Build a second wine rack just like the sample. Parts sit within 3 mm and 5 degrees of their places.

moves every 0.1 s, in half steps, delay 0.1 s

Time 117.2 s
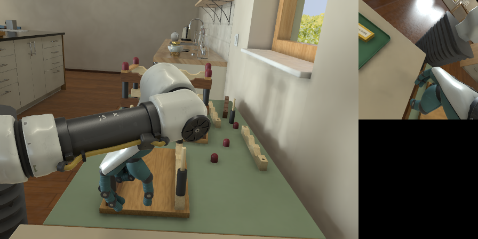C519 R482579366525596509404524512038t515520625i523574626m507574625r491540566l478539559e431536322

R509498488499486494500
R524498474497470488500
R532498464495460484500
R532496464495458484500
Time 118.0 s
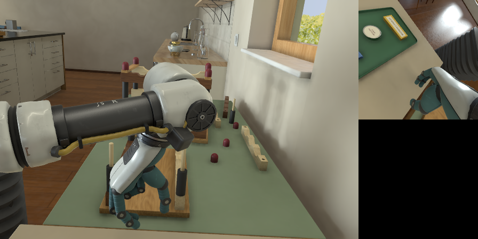C519 R491579356534593515410537476038t515520625i523574626m507574625r491540566l478539559e431531321

R522494463487458494500
R522490463487458494500
R523488465488458495500
R523482465486458497500
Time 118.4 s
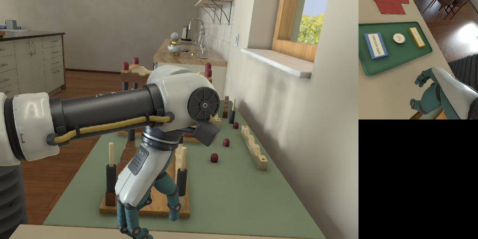C519 R496578349533593518422538450038t515520625i523574626m507574625r491540566l478539559e431529320

R523478468486458497500
R525474471486458497500
R526472473486458497500
R530468475486458497500
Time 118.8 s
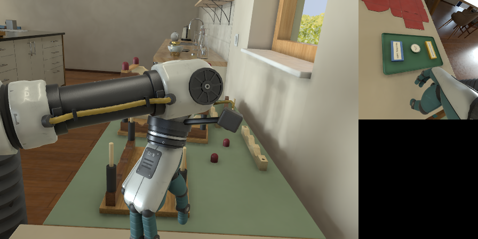C519 R501575343530593519441534427038t515520625i523574626m507574625r491540566l478539559e432526320

R532464479486460497500
R534460482486460497500
R535458484486458497500
R537456487485458498500
